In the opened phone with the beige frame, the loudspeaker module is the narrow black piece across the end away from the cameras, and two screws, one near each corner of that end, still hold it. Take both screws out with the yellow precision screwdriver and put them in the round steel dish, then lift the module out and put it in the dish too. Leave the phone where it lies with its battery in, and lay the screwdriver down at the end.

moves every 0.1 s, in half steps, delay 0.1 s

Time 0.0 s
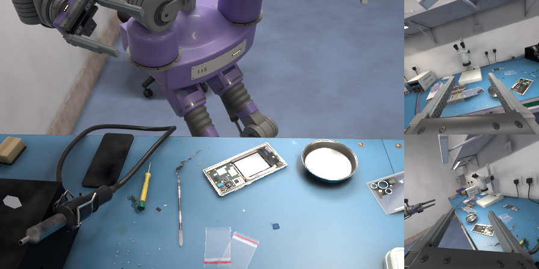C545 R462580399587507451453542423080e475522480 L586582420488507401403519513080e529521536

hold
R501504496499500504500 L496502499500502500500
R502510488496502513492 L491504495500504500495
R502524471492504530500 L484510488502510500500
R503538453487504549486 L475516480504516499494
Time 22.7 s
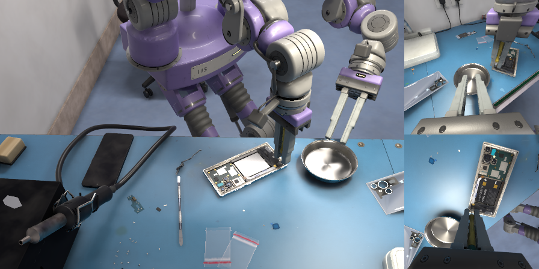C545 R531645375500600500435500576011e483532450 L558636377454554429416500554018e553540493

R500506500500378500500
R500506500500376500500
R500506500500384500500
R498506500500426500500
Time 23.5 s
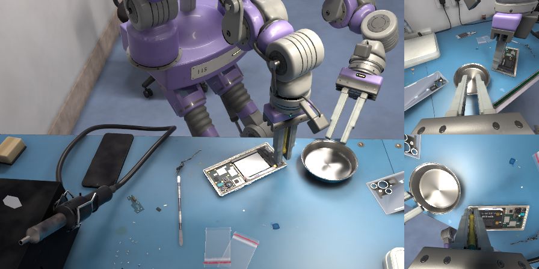C545 R531645375500600500406500465011e483532450 L558636377454554429416500554018e553540493

R500496498500508502500
R500494500500548500500
R500496502500594500500
R498498500500618500500
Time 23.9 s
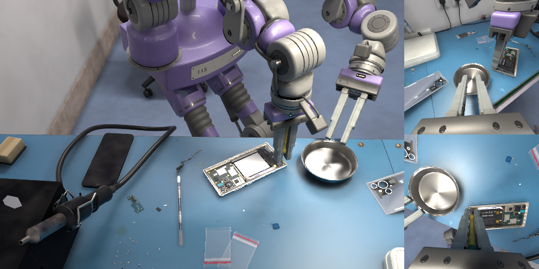C545 R531644375500600500402500479011e483532450 L558636377454554429416500554018e553540493

R500500498500622500500
R500500500500622500500
R500500500500622500500
R500500500500622500500
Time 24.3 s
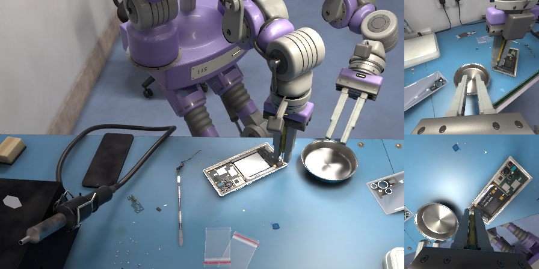C545 R531644375500600500421500562011e483532451 L558636377454554429416500554018e553540493

R500500500500622500500
R500500500500622500500
R500500500500622500500
R500500500500622500500
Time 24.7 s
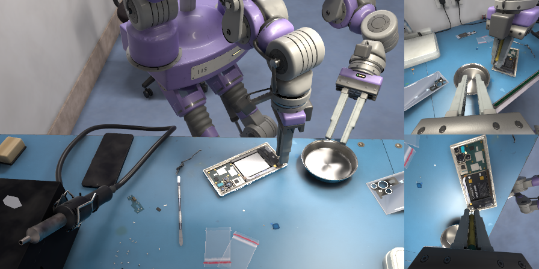C545 R531644375500600500511500599011e483532451 L558636377454554429416500554018e553540493

R500500500500622500500
R500500502500622500500
R500500502500624500500
R500500500500624500500
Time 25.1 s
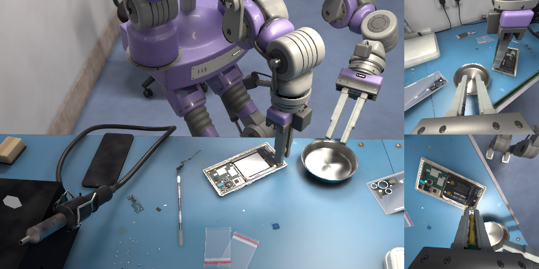C545 R531644375500600500578500563011e483532451 L558636377454554429416500554018e553540493

R500500500500622500500
R500500500500622500500
R500500500500622500500
R500500500500622500500
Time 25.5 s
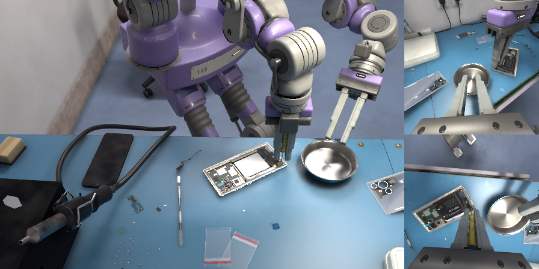C545 R531644375500600500597500478011e483532451 L558636377454554429416500554018e553540493

R500500500500622500500
R500500500500622500500
R500500500500622500500
R500500500498622500500
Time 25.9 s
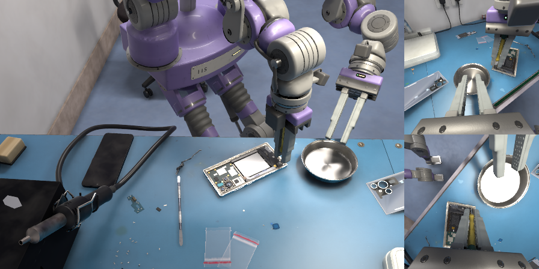C545 R531644375500600500543501410011e483532450 L558636377454554429416500554018e553540493

R500500500498622500500
R500502500500622500500
R500504500500616500500
R500508500500574500500
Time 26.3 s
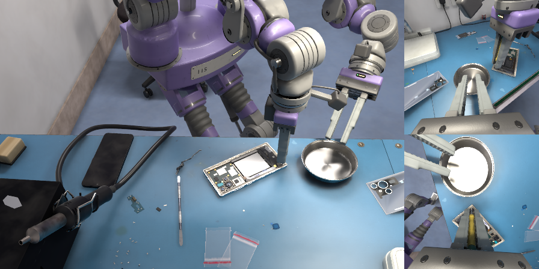C545 R531644375500600500456500410011e483532450 L558636377454554429416500554018e553540493

R500508500500518500500
R500506500500454500500
R500506500500406500500
R500506500500382500500
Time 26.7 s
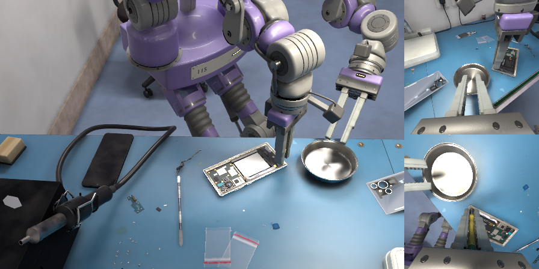C545 R531645375500600500441500420011e483532450 L558636377454554429416500554018e553540493

R500506500500376500500
R500506500500374500500
R500506500500374500500
R500506500502376500500
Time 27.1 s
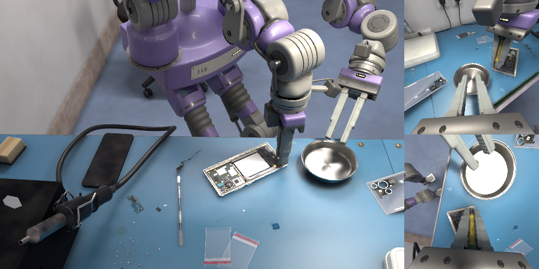C545 R531645375500600500523500403011e483532450 L558636377454554429416500554018e553540493

R500506500502376500500
R500506500500374500500
R500506500500374500500
R500506500500376502500
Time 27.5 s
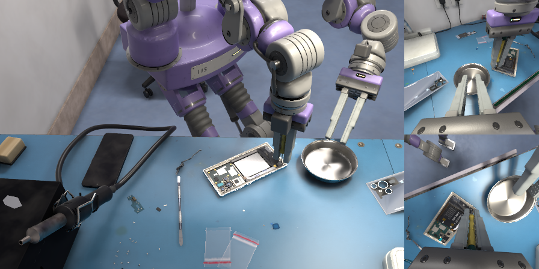C545 R531645375500600500591500458011e483532450 L558636377454554429416500554018e553540493

R500506500500376502500
R500506500500374500500
R498506500500374500500
R498506500500376500500
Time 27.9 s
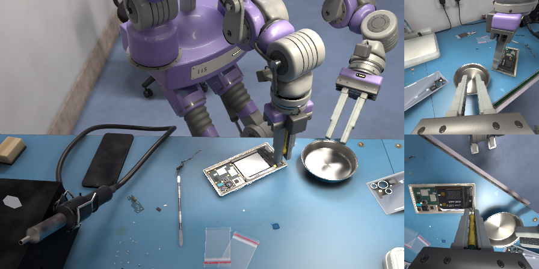C545 R531645375500600500589500545011e483532450 L558636377454554429416500554018e553540493

R500506500500376502500
R500506500500376502500
R500506500500374502500
R500506498502374500500
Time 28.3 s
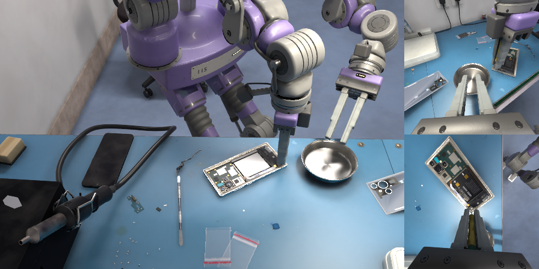C545 R531645375500600500521500598011e483532450 L558636377454554429416500554018e553540493

R500506498502376500500
R500506498500376500500
R500506500498374500500
R500506500500374500500
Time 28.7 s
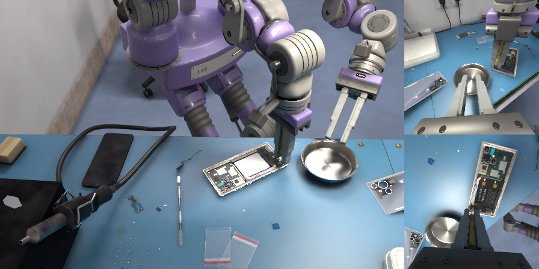C545 R531645375500600501436500577011e483532450 L558636377454554429416500554018e553540493

R500506498500376500500
R500506498500376500500
R500506500500384500500
R500506500500424500500
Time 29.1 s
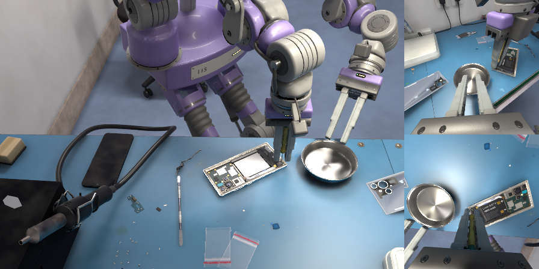C545 R531645375500600500400500498011e483532450 L558636377454554429416500554018e553540493

hold
R500506498500492500500
hold
hold
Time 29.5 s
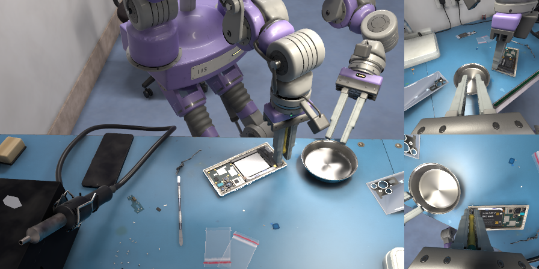C545 R531645375500600500406500465011e483532450 L558636377454554429416500554018e553540493

R500500500
R500496500500508500500
R500494500500550500500
R500496500500594500500
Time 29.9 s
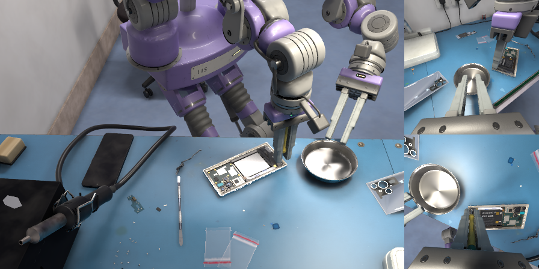C545 R531645375500600500404500472011e483532450 L558636377454554429416500554018e553540493

R500498500500616500500
R500500498500622500500
R500500500500622500500
R500500500500622500500
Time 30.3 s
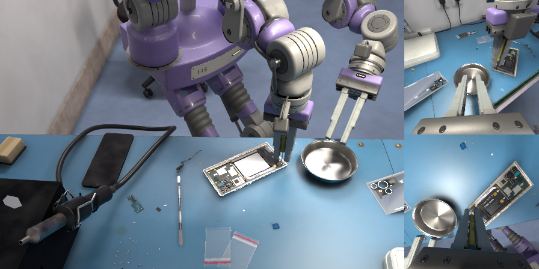C545 R531644375500600500415500553011e483532450 L558636377454554429416500554018e553540493

R500500500500622500500
R500500500500622500500
R500500500500622500500
R500500500500622500500
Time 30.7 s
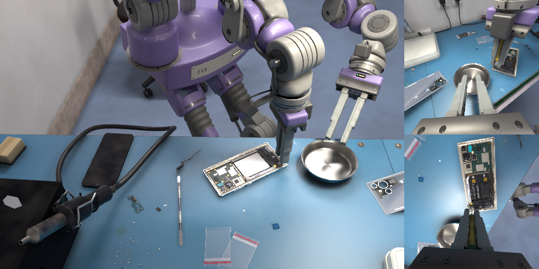C545 R531644375500600500488500599011e483532451 L558636377454554429416500554018e553540493

R500500500500622500500
R500500500500622500500
R500500500500622500500
R500500500500624500500
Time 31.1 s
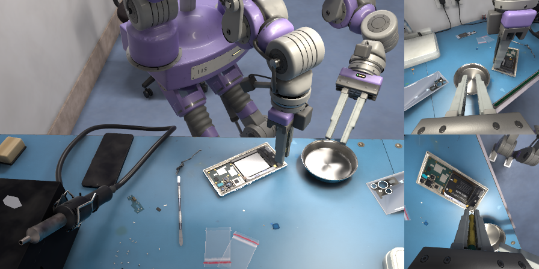C545 R531644375500600500570500571011e483532451 L558636377454554429416500554018e553540493

R500500500500624500500
R500500500500622500500
R500500500500622500500
R500500500500622500500
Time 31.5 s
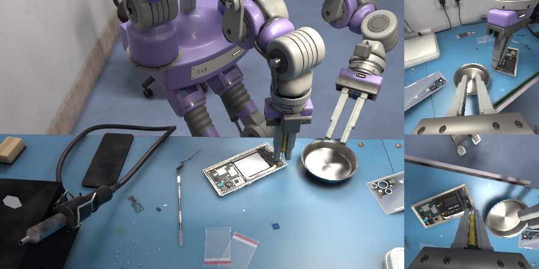C545 R531644375500600500599500489011e483532451 L558636377454554429416500554018e553540493

R500500500500622500500
R500500500500622500500
R500500500500622500500
R500500500500622500500
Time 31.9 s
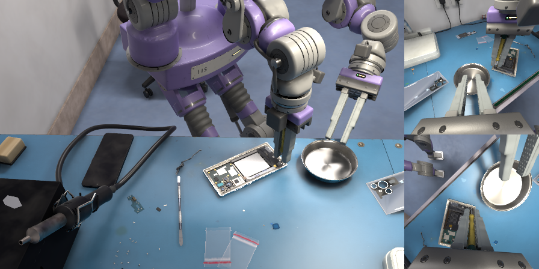C545 R531644375500600500553500415011e483532450 L558636377454554429416500554018e553540493

R500500500500622500500
R500500500500622500500
R500502500498624500500
R500504500498616500500
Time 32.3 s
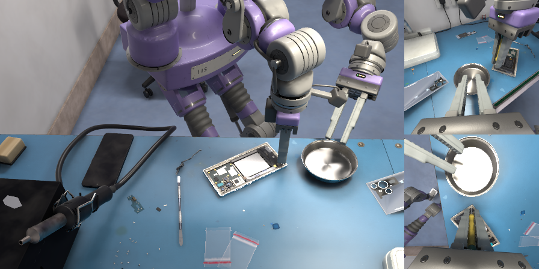C545 R531644375500600501467500406011e483532450 L558636377454554429416500554018e553540493

R500506500500572500500
R500508500500518500500
R500506500500454500500
R500506500500404500500
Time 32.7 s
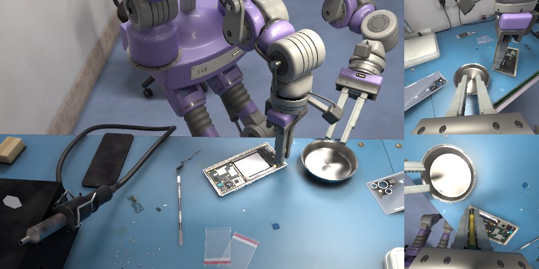C545 R531645375500600500441500420011e483532450 L558636377454554429416500554018e553540493

R500506500500382500500
R500506500500376500500
R500506500500376500500
R498506500500376500500
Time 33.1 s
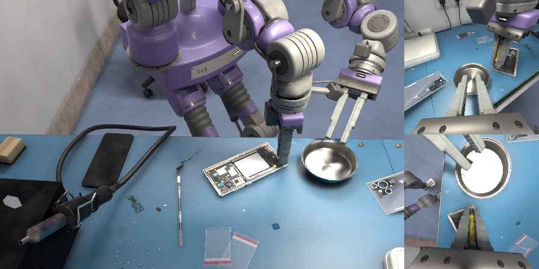C545 R531645375500600500512500401011e483532450 L558636377454554429416500554018e553540493

R498506500500374500500
R498506500500374502500
R498506500500376502500
R498506500500376502500
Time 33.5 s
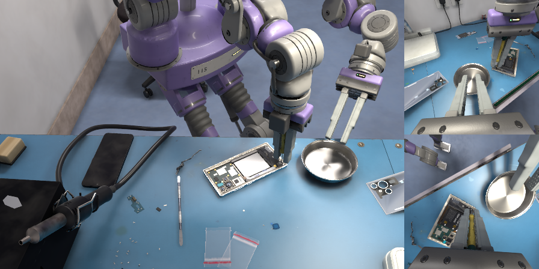C545 R531645375500600499585499448011e483532450 L558636377454554429416500554018e553540493

R498506500500374502500
R498506498500374502500
R498506498500376502500
R500506498500376502500
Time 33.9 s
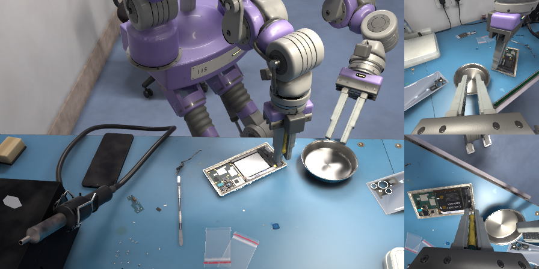C545 R531645375500600500594500535011e483532450 L558636377454554429416500554018e553540493

R500506498500376500500
R500506498500374500500
R500506498500374500500
R500506498500376500500
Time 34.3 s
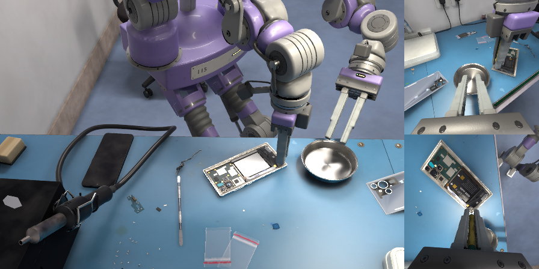C545 R531645375500600500531500595011e483532450 L558636377454554429416500554018e553540493

R500506498500376500500
R500506498500374500500
R500506500500374500500
R500506500500376500500
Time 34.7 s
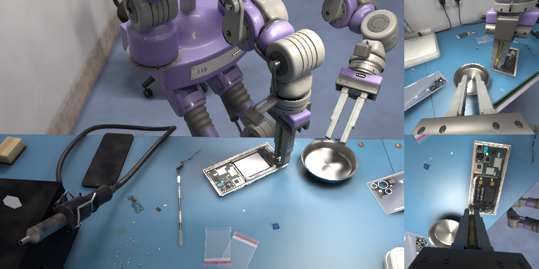C545 R531645375500600501445499583011e483532450 L558636377454554429416500554018e553540493

R500506500500376500500
R500506500500374500500
R500506500500374500500
R500506500500384500500
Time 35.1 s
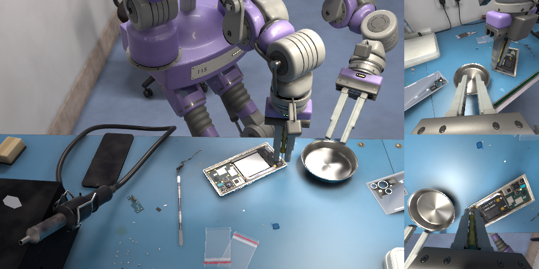C545 R531645375500600500400500509011e483532450 L558636377454554429416500554018e553540493

R500506500500426500500
R500506500500470500500
hold
hold
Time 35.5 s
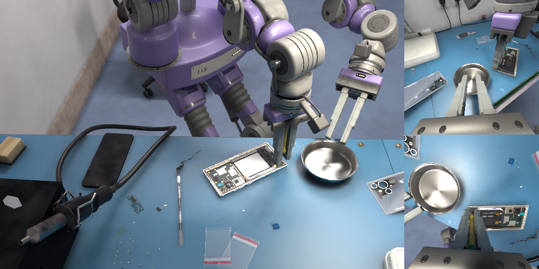C545 R531645375500600500406500466011e483532450 L558636377454554429416500554018e553540493

R500500500
R500496500500506500500
R500494500500548500500
R500496500500594500500
R500498500500616500500
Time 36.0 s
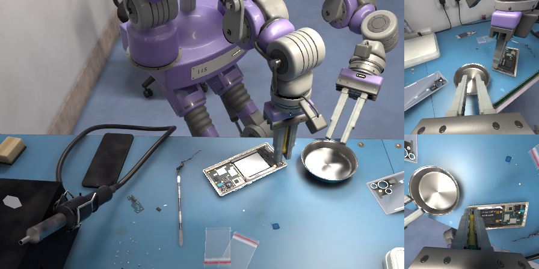C545 R531644375500600500401500489011e483532451 L558636377454554429416500554018e553540493

R500500500500622500500
R500500500500622500500
R500500500500622500500
R500500500500622500500
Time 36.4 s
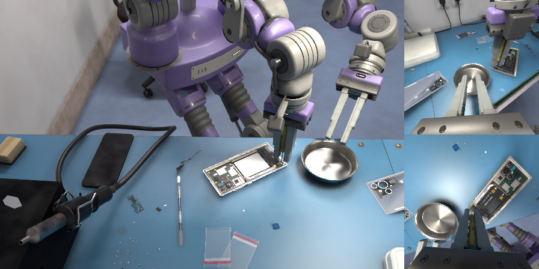C545 R531644375500600500421500562011e483532451 L558636377454554429416500554018e553540493

R500500500500624500500
R500500500500624500500
R500500500500622500500
R500500500500622500500
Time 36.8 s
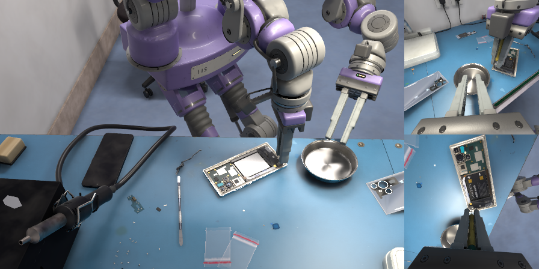C545 R531644375500600500500500600011e483532451 L558636377454554429416500554018e553540493

R500500500500622500500
R500500500500622500500
R500500500500622500500
R500500500500622500500
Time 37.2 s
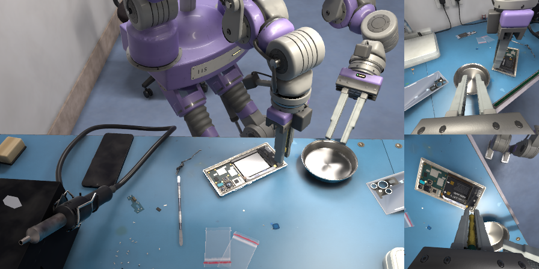C545 R531644375500600500578500562011e483532451 L558636377454554429416500554018e553540493

R500500500500622500500
R500500500500622500500
R500500500500622500500
R500500500500622500500
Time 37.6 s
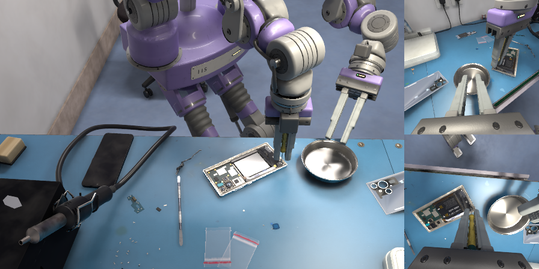C545 R531644375500600500598500478011e483532451 L558636377454554429416500554018e553540493

R500500500500622500500
R500500500500624500500
R500500500500624500500
R500500500500622500500
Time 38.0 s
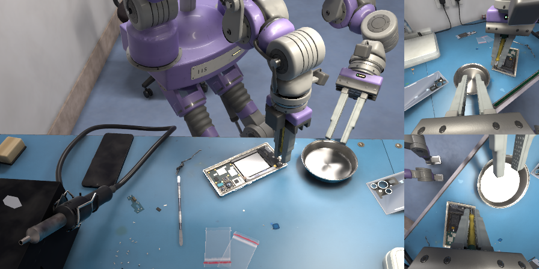C545 R531644375500600500543500410011e483532451 L558636377454554429416500554018e553540493

R500500500500622500500
R500502500498622500500
R500504500498614500500
R500506500500572500500
